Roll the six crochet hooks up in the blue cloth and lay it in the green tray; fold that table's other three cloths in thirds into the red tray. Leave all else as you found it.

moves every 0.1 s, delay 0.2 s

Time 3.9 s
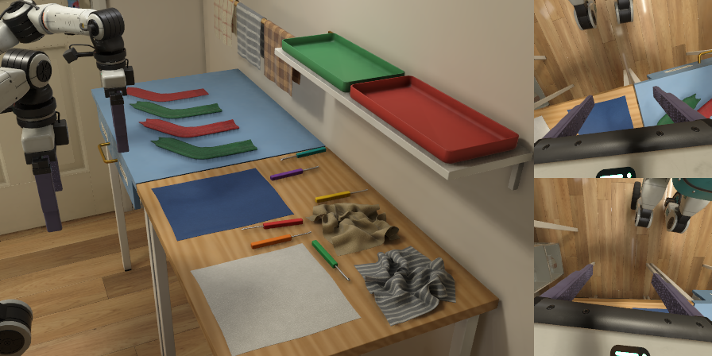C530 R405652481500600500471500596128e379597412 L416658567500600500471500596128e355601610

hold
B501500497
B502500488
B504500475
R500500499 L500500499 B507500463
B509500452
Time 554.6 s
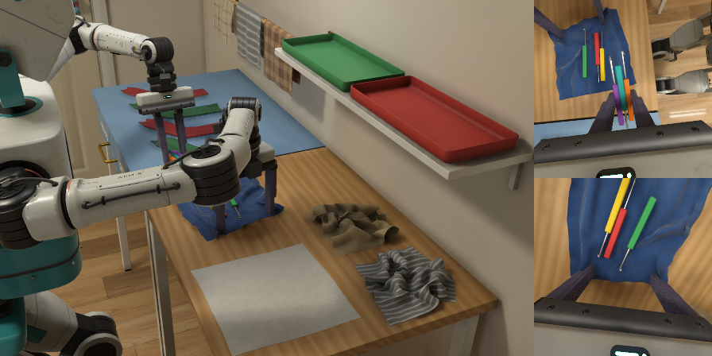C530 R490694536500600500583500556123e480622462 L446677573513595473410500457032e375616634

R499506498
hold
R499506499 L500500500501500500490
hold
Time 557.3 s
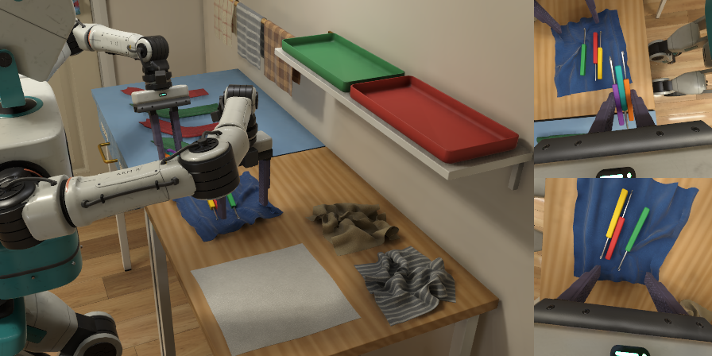C530 R488687539500600501585500552096e479619464 L443676574514594470410499456033e370618635

R494498517500505500488 L498499500
R494498518500504500500
R494498518500504500488
R494498517500505500500
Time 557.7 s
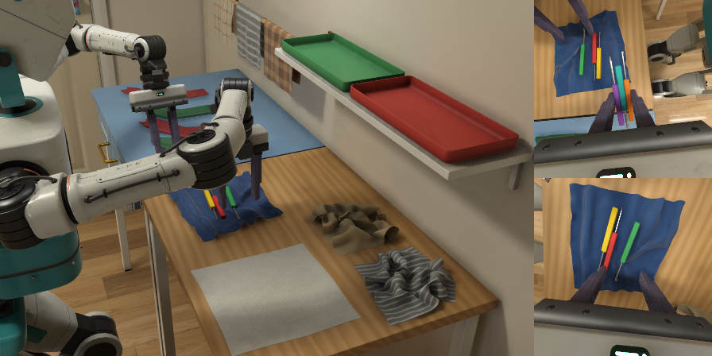C530 R485686546500600500589500546072e478619471 L442676574515594469410500456033e369618635

R494499516501505500491
R494501516501504500500 L500500500500500500504
R494503516500504500491
R494503516500504500500
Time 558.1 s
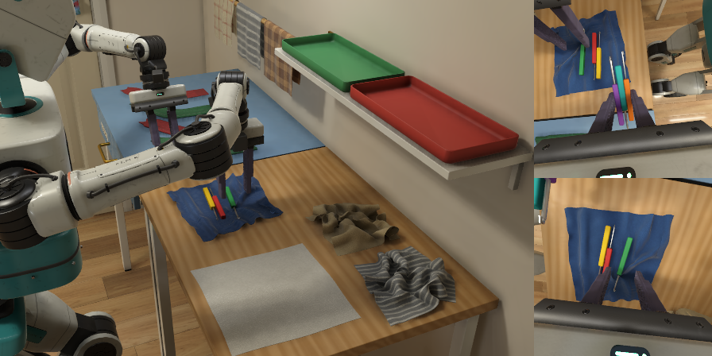C530 R482686553500600500592500539051e475619478 L442676574515594469410500456032e369618635

R494504516500504500491
R494504515500504500500 L500500500500500500490
R494504514500504499491
R495504512501504499500
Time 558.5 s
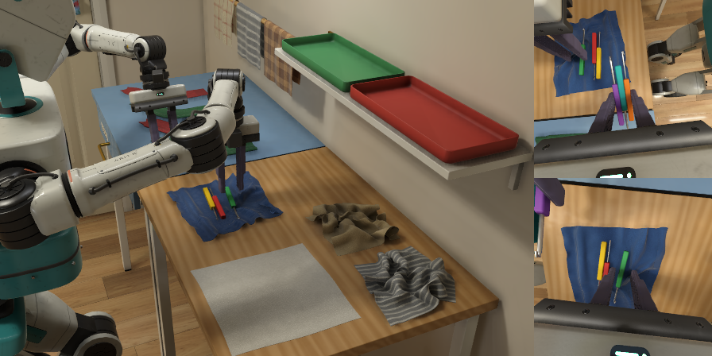C530 R479688560499600500594501533033e472620486 L442676574515594469410500456033e369618635

R496503510501503500500
hold
R500500502500501500500
L500500500500500500504
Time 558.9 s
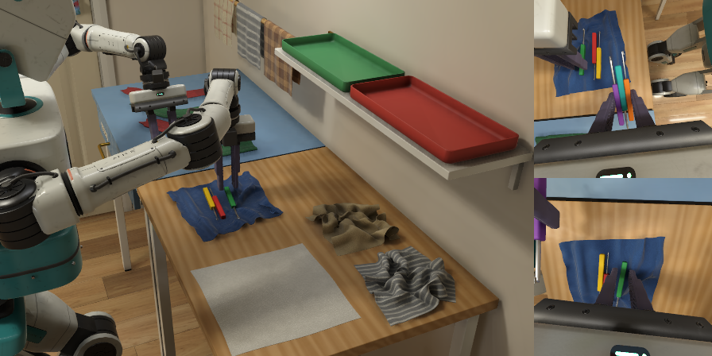C530 R478689564500600500596500529024e470621489 L442676574515594469410500456032e369618635

hold
hold
L500500500500500500490
hold
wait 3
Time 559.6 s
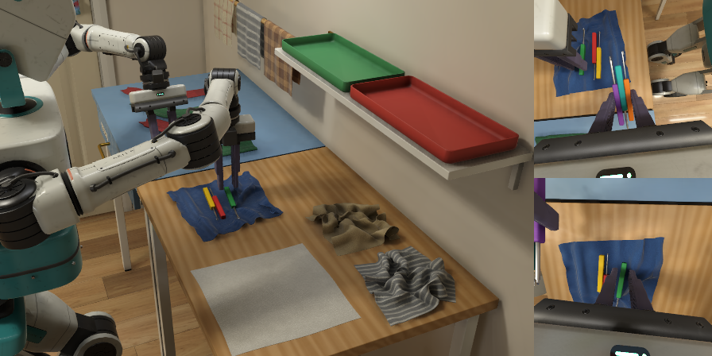C530 R478689565500600500596500529024e470621489 L442676574515594469410500456032e369618635

L500499500500500500504
hold
hold
hold
hold
L500500500500500500490
hold
hold
hold
hold
L500500500500500500504
hold
hold
hold
hold
L500500500500500500490
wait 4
L500500500500500500504
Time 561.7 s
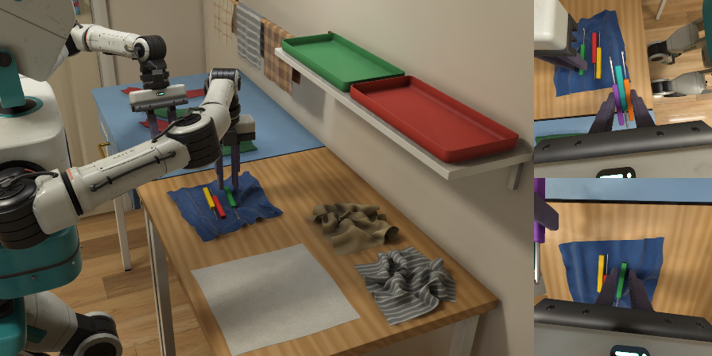C530 R478689565500600500596500529024e470621489 L442676574515594469410500456033e369618635

hold
R500501500500500500497
R500504500 L500500500500500500490
R500506500500501500500
R500506500
R500506500500501500500
R500506500
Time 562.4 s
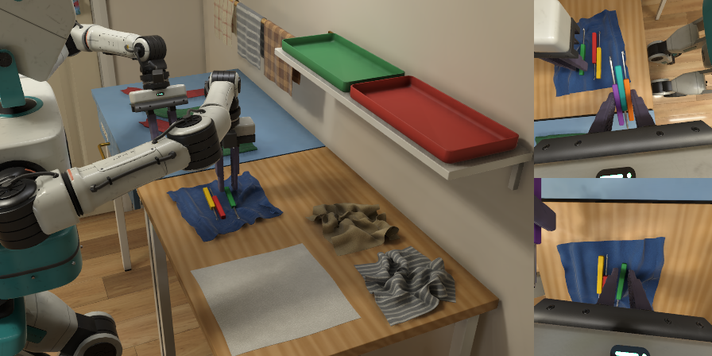C530 R478691565500600500596500528021e470622489 L442676574515594469410500456033e369618635

R500505500
R500503500500500500497
R501502500
hold
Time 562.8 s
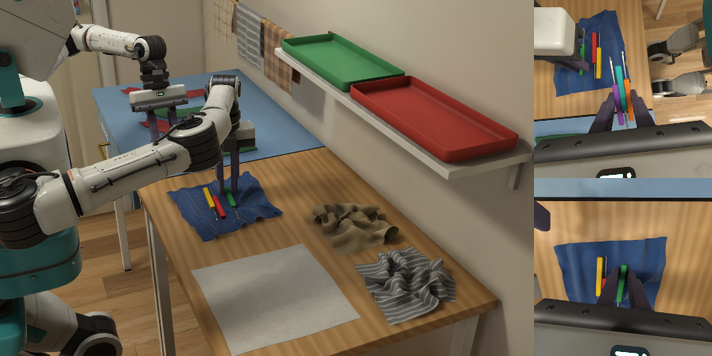C530 R478693565500600500596500527021e470623490 L442676574515594469410500456032e369618635

R500501500500500500494
L500500500500500500504
hold
R500500500500500500495
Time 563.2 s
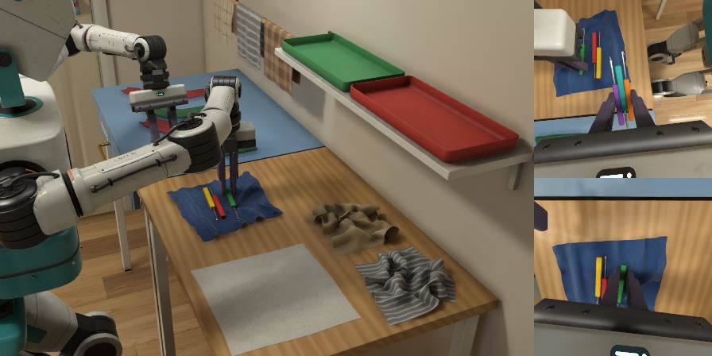C530 R478693565500600500596500527014e470623490 L442676574515594469410500456032e369618635

hold
R500499500500500500495 L500500500500500500490
hold
hold
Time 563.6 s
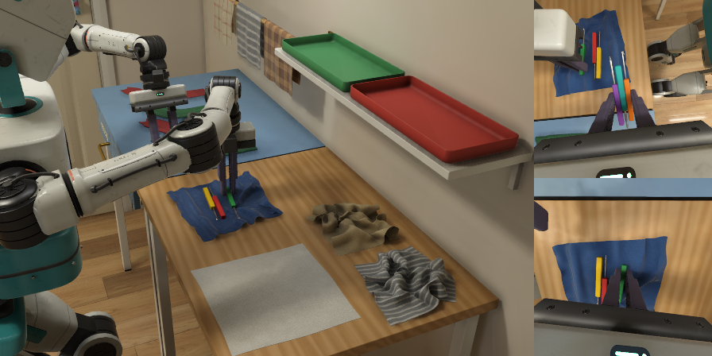C530 R478693565500600500596500527010e470623490 L442676574515594469410500456033e369618635

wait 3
L500499500500500500504
hold
R500499501 L500500500
R499497501
R498496501 L500500500500500500490
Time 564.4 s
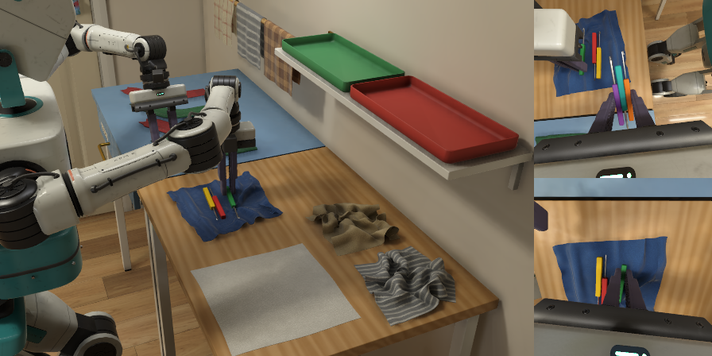C530 R478693565500600500596500527010e470623490 L442676574515594469410500456033e369618635

R498495502
R499495502
R499495501
R497495500
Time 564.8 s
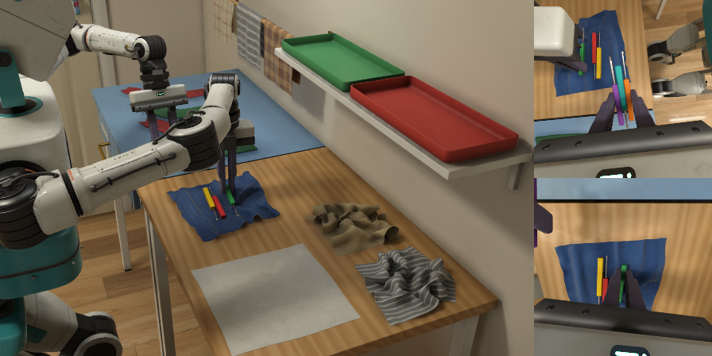C530 R477691565500600500596500527010e470622490 L442676574515594469410500456033e369618635

R496494500499499500500
R496494500499498500500 L500500500500500500504
R496495500500498500500
R496496499
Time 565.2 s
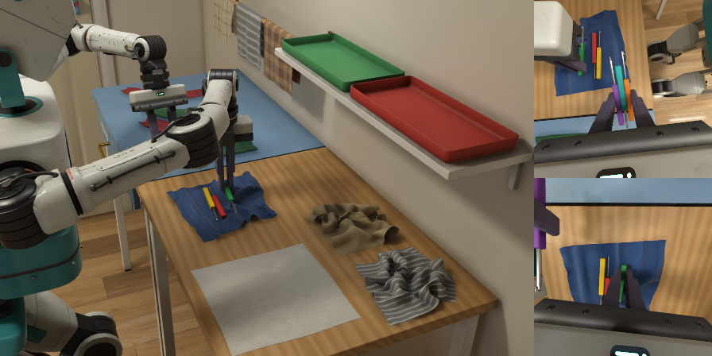C530 R476689565500600500596500528010e469620491 L442676574515594469410500456032e369618635

R497497499500499500500 L500500500500500500490
hold
hold
R500500500
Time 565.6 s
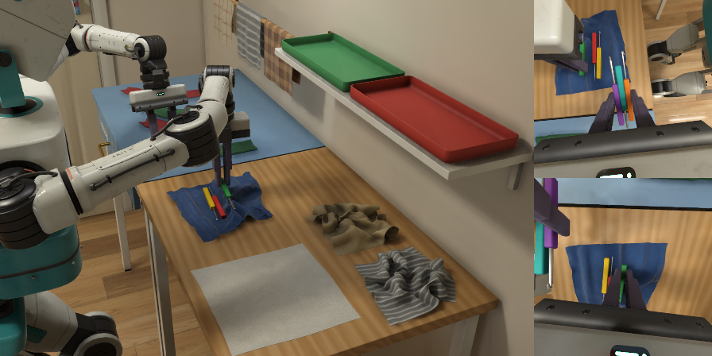C530 R474687565500600500595500530010e469620490 L442676574515594469410500456033e369618635

hold
hold
L500500500500500500504
hold
hold
hold
L500500500500500500490
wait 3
R502502500
R504504499500501500500
R505505499500502500500 L500500500500500500504
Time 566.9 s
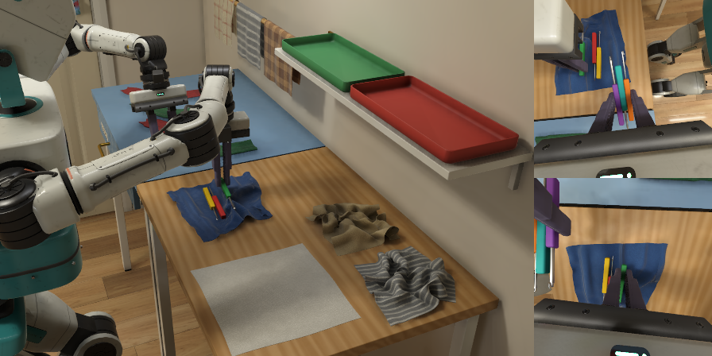C530 R475688565500600500595500530010e469620490 L442676574515594469410500456032e369618635

R506506499
R506506499500501500500
R505506499 L500499500500500500490
R502506499500501500500
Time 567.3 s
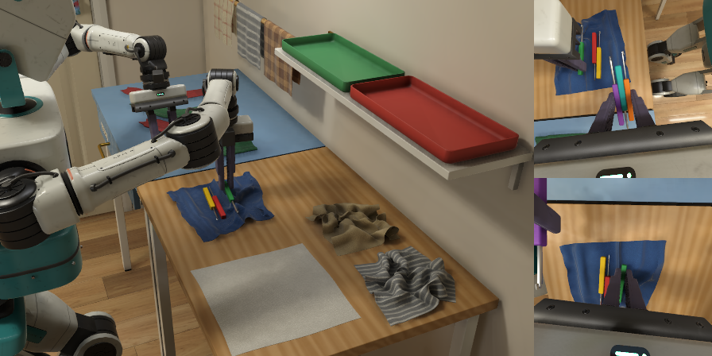C530 R477690565500600500596500528010e470621490 L442676574515594469410500456033e369618635

R501505500 L500500500
R500504500
R500504500500500500510
R500503500
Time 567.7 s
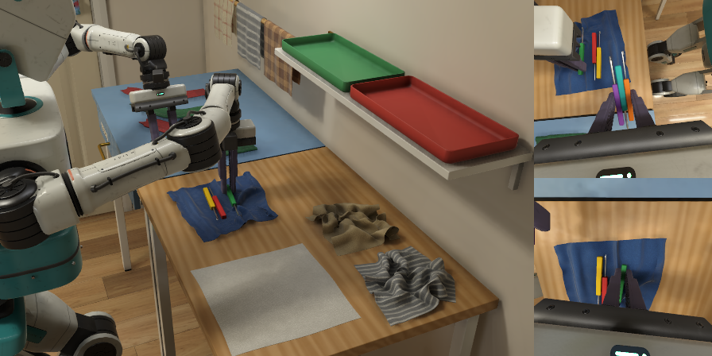C530 R478692565500600500596500527010e470622490 L442676574515594469410500456032e369618635

L500500500500500500504
hold
hold
L500500500500500500490
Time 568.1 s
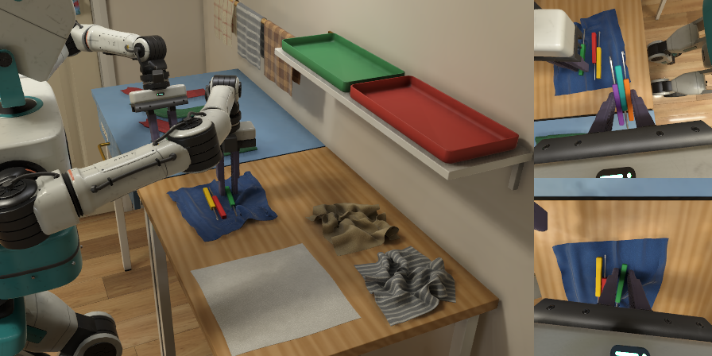C530 R478693565500600500596500527020e470623490 L442676574515594469410500456033e369618635

R500499500
R500496499
R500492499
R500489499
R500488498 L500499500500500500504
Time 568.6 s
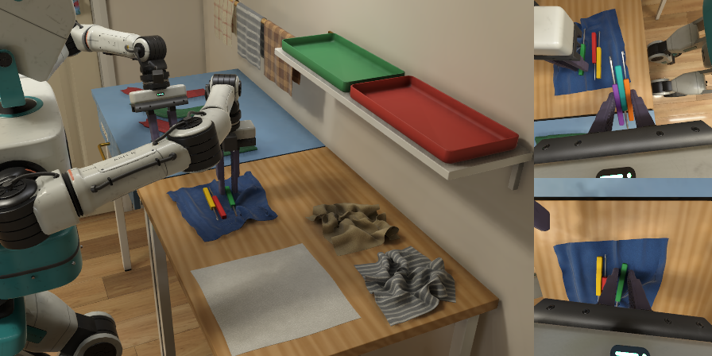C530 R478691564500600500596500527020e470622490 L442676574515594469410500456032e369618635

R500488498
R500490498
R502494493 L500500500
R504498488500500500497
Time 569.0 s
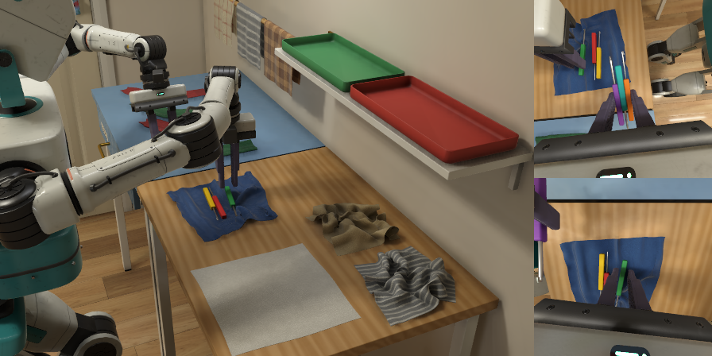C530 R478686564500600500596500527020e470619489 L442676574515594469410500456032e369618635

R505500484 L500500500500500500490
R506500481
R506499479
R507499479
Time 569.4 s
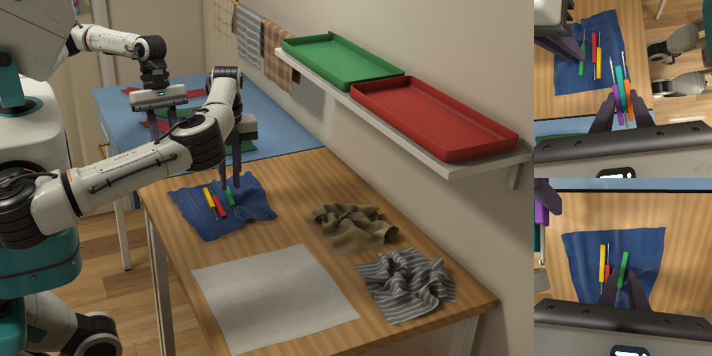C530 R480686557500600500596500527020e474619482 L442676574515594469410500456033e369618635

R507500480500500500496
R506500481500500500495e505495481
R505500483 L500500500500500500504
R503499487
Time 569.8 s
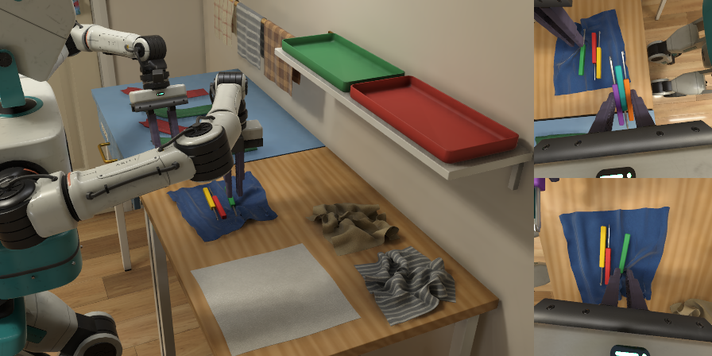C530 R483686548501600501596499527012e477617473 L442676574515594469410500456032e369618635

R502500493
L500500500500500500490
hold
hold
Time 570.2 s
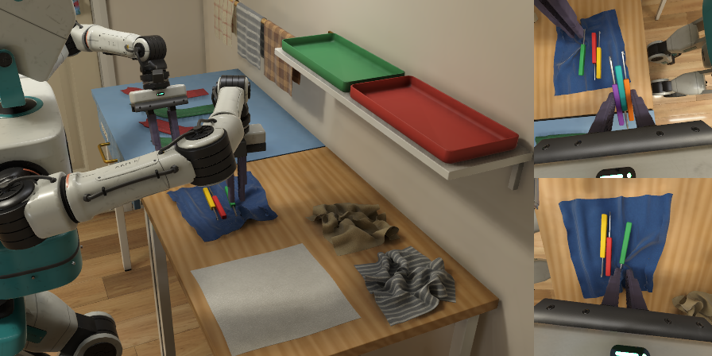C530 R484685544500600500596500527012e478617469 L442676574515594469410500456033e369618635

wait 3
L500500500500500500504
hold
hold
L500500500500500500490
hold
L499502498502500501500
L497505495505501502500
L495507491506501502500
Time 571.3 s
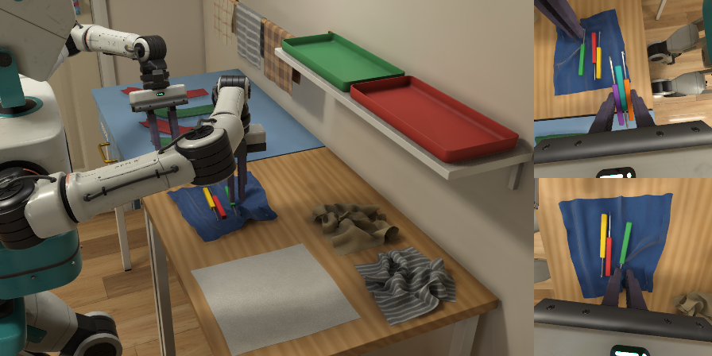C530 R484686545500600500596500527012e478617469 L442676574514594470410500456032e370618635

L495509490506501503500
L494511489506501503504
L494512488506501503500
L494511489506501502500
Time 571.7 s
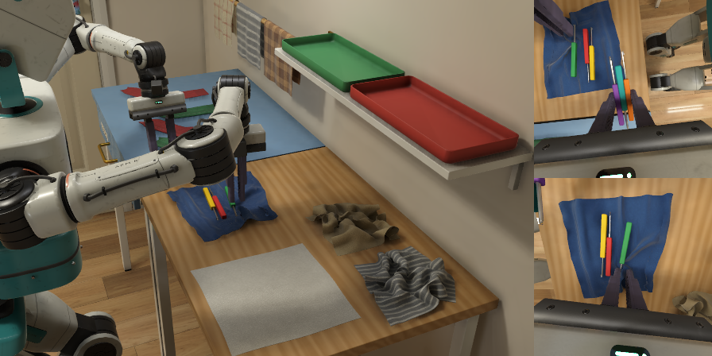C530 R484686545500600500596500527012e478617469 L439680570510597479409500458032e376615633

L495510490506501502500
L496509491506500502490
L497508493505500502500e515492491
L497508494504500502500
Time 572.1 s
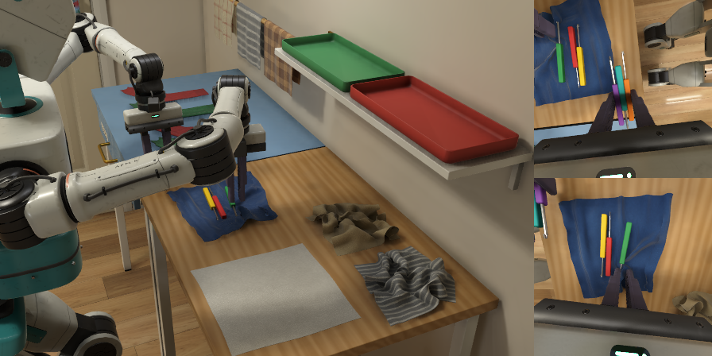C530 R484686545500600500596500527012e478617469 L437685565506599488409501458033e384613630

L497508494504500502500
L497508494504500502500
L497508495504500502500
L498507495504500502504
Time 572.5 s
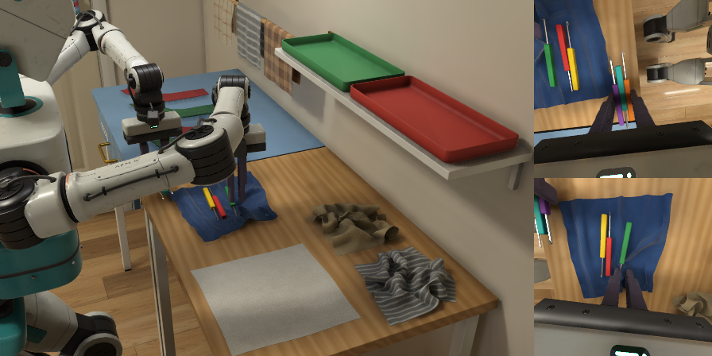C530 R484686545500600500596500527012e478617469 L436689562503600495409500458032e391611626

L498507496503500502500
L499506498502500501500
L500505499
L500505500500500500490
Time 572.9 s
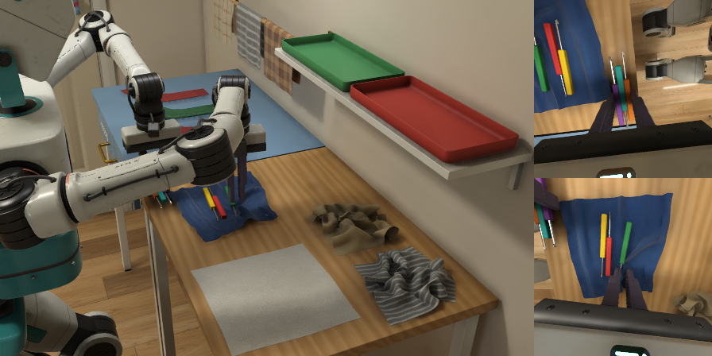C530 R484686544500600500596500527012e478617469 L435692561500600500409500458033e396610623

L500504500
L500503500
L500503500500500500510
hold
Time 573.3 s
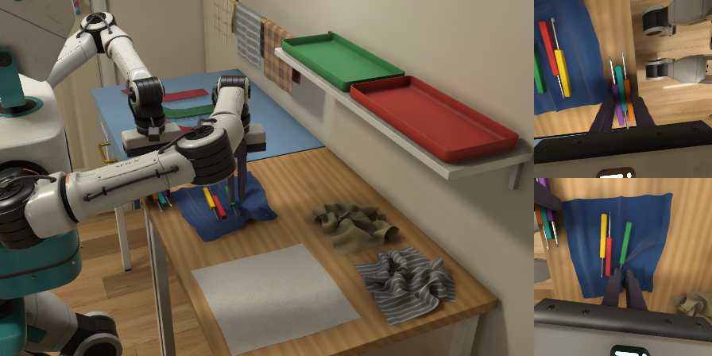C530 R484686545500600500596500527012e478617469 L435694561500600500409500458033e396611623

L500500500500500500510
hold
hold
hold
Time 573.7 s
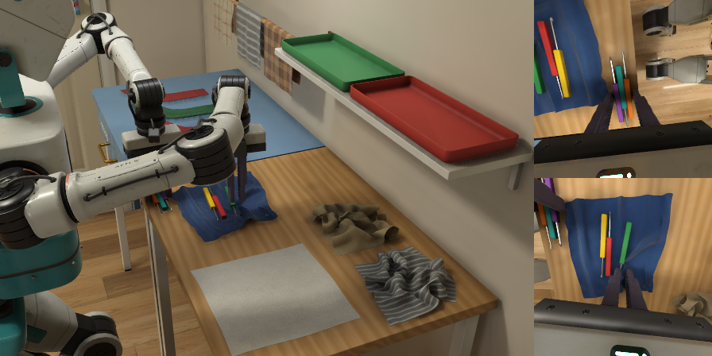C530 R484686545500600500596500527012e478617469 L435694561500600500409500458043e396612623

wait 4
L500496500
R500501500 L500492500
L501489500
R500501500500501501500 L501488500
